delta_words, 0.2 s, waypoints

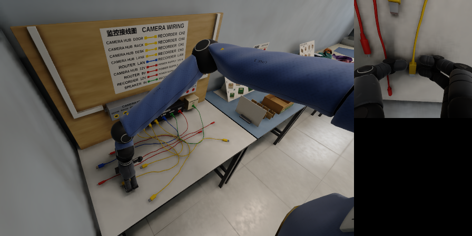R -213 818 381, -10 99 -7, 58 0 -82, 24, tips 0 -24 159, 15 22 159, -15 23 160. Base. Camera 822, 4 68 74, 100 -6 0

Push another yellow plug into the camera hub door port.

R right 0 tipaway 0 close 10t500504500i500496501m500495500 B500500500
